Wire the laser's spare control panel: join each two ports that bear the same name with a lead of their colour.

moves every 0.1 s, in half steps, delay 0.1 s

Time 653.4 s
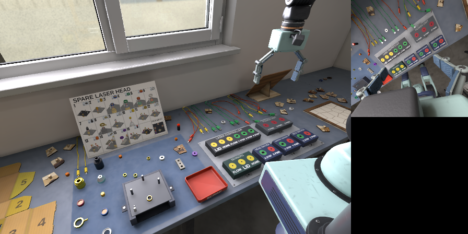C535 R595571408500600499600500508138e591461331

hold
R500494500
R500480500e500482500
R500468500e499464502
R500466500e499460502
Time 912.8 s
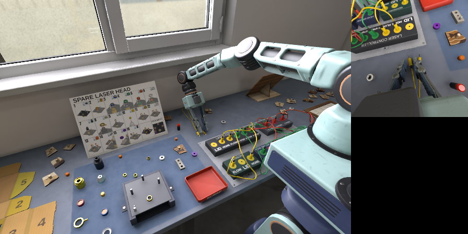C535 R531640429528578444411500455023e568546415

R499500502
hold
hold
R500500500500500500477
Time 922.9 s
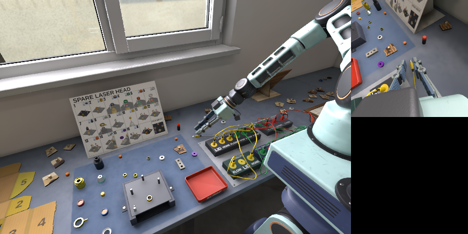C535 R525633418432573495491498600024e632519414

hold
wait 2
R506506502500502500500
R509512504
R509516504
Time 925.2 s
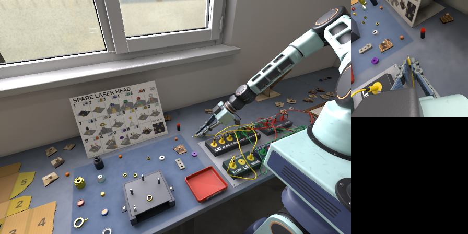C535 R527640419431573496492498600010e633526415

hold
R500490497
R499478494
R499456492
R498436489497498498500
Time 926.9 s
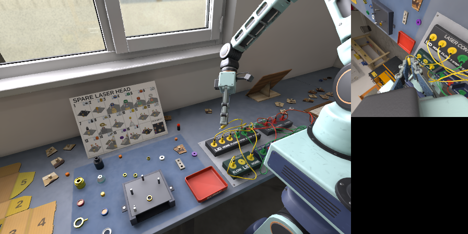C535 R547601386489573432536566566010e598482400

R544574440512502419500
R530588460523502422500
R517580477530500435500
R508564489531500451500
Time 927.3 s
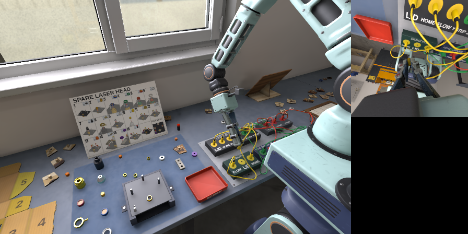C535 R556616373531571437568530567010e571489399

R505544494524500468500
R502530497515500483500
R503518500
R504508501
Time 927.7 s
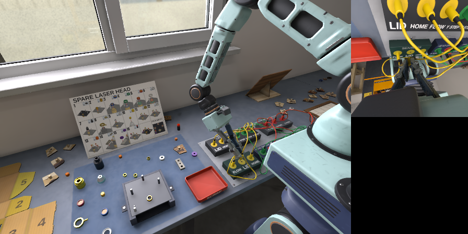C535 R558626371550569449572500570010e553497394

R508504503
R509502504
R509500504
R508500503
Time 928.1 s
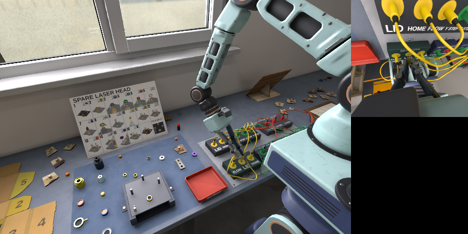C535 R559628372550570449572499570010e553498394

hold
hold
hold
R500502500
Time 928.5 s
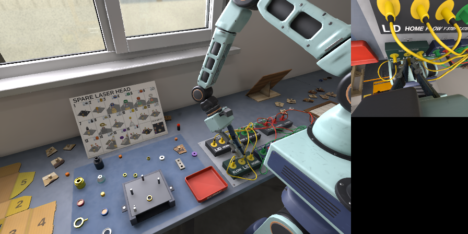C535 R560628372550570449572499570010e554497395

hold
hold
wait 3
R502502501
R502506501
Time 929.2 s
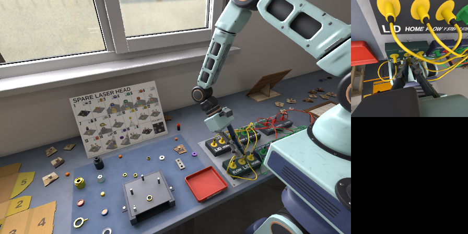C535 R560628372550570449572499570010e553498395

R500510500
R500512500
R500512500
R500514500
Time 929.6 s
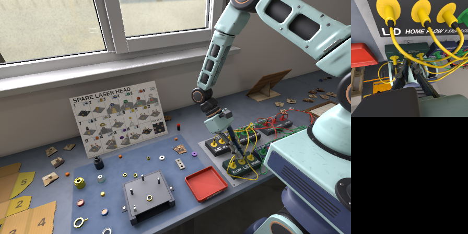C535 R560630373550570449572499570010e553499395

R500514500
R500516500
R500518500
R500520500
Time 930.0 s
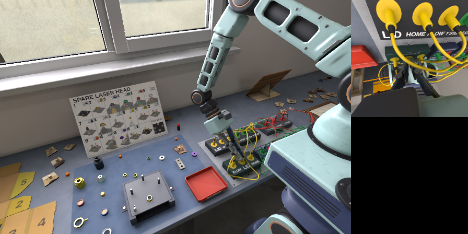C535 R560631373551569448572499570010e552501396

R502520501
R503524500
R503530500
R500500500502500501500
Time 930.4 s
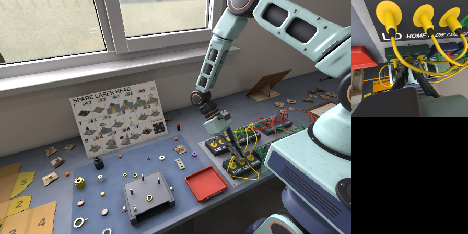C535 R560632373552568448572499570010e552503397

R500500500503500502500
hold
hold
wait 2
R503498500502500504500
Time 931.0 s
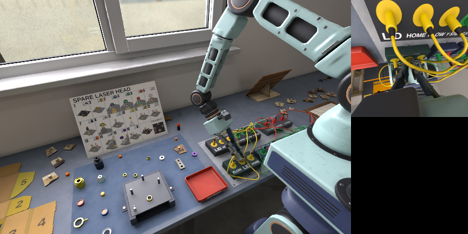C535 R560632373551569448572499569010e552502396

hold
hold
R500498500
hold
hold
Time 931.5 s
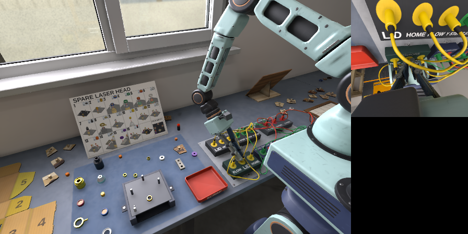C535 R560632373550570449572499569010e552501396

R500500500
hold
hold
hold
R500500500500500500516
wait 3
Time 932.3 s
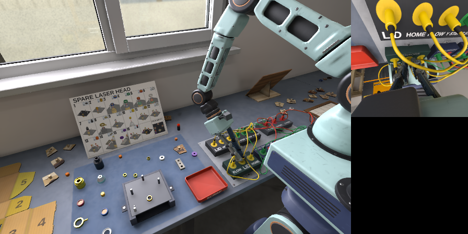C535 R560632373550570449572499569021e552501396

R499498502
R494494508
R485484517
R474472525503500502500
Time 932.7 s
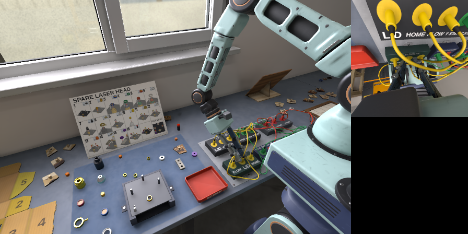C535 R559631373550570449572499569026e552500396

R469456529505500504500
R470430527507500508500
R475410524509498512500
R476400522511498513500
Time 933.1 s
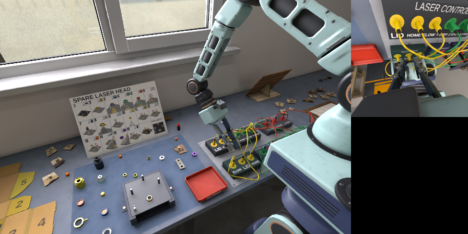C535 R553621379548573451572499569026e555493392

R479402522510500510500
R479408522510500510500
R480420520509500512500
R481434516507500510500
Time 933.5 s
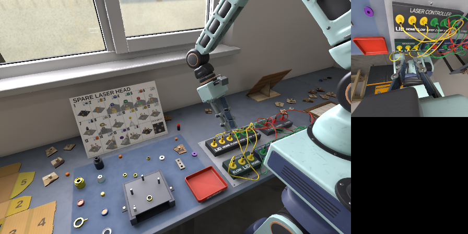C535 R549600384541581459571499570026e565475382

R485452514505498506500
R489468512505498504500
R494480508
R498492503
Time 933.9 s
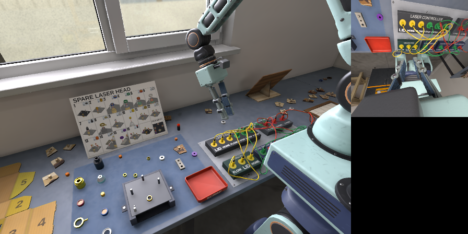C535 R546589387537585463571500571026e570468375

R499498502
hold
hold
hold
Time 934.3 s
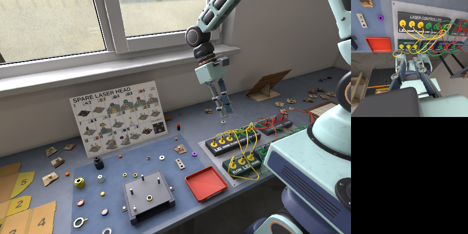C535 R545587388536586464571500571026e570467374

hold
hold
hold
hold
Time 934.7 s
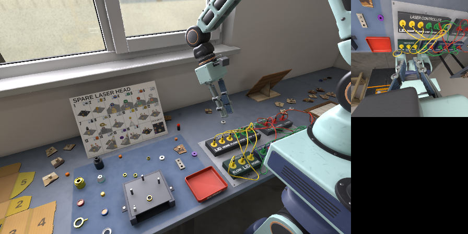C535 R545587388536586464571500571026e570467374

hold
hold
hold
hold
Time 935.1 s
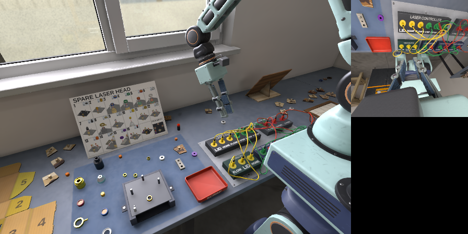C535 R545587388536586464571500571026e570467374

done
